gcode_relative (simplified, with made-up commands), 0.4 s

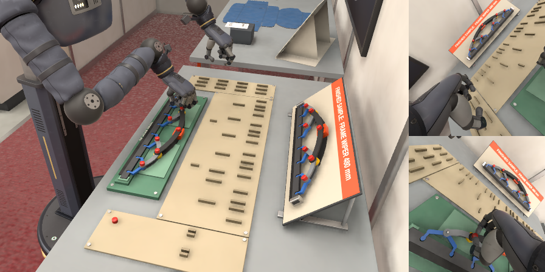R 365 112 36, -5 -4 -100, 98 20 -6, 3, tips 17 33 108, 19 56 108, 7 45 63, -10 43 56, -22 42 51. L 405 320 124, 0 0 -100, -100 9 0, 25, tips 16 -20 106, 16 -75 108, 7 -44 74, -10 -40 65, -21 -39 59. Camera 865 -791 658, -34 74 -58, 90 43 2

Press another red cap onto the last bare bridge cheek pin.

T1 G91 G1 X-0.2 Y-0.1 Z-13.6 A0.0 B0.0 C0.0 S0.0
T1 M100 (thumb) 0.1 -1.0 1.0
T1 M100 (index) 1.1 -0.5 0.2
T2 G91 G1 X0.0 Y0.0 Z0.0 A0.0 B0.0 C0.0 S25.3
